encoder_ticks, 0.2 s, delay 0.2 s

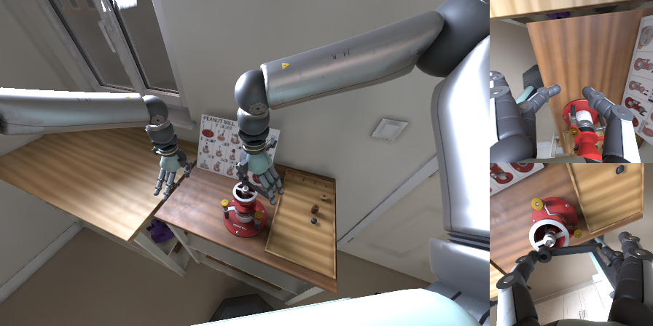R joints 125 19 -116 112 -69 29 -45, 453 -87 273, -7 -6 -100, -72 -69 9, 100, tips 0 -62 145, 23 79 145, 0 55 147, -23 79 145. L joints 113 27 -125 91 -65 20 -66, 582 188 185, 0 0 -100, 79 -62 0, 34, tips 0 27 145, 23 -101 131, 0 -25 147, -23 -101 130. Torso joints 830. Base. Camera 137 -10 698, 70 -9 -71, -13 -99 0
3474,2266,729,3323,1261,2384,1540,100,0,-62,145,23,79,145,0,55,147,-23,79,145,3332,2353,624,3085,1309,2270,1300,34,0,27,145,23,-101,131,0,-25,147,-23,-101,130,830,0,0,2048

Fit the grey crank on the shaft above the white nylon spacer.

3460,2263,719,3326,1272,2364,1545,85,0,-52,147,23,79,145,0,42,148,-23,79,145,3332,2353,625,3085,1309,2270,1300,34,0,27,145,23,-103,129,0,-25,146,-23,-103,130,830,0,0,2048
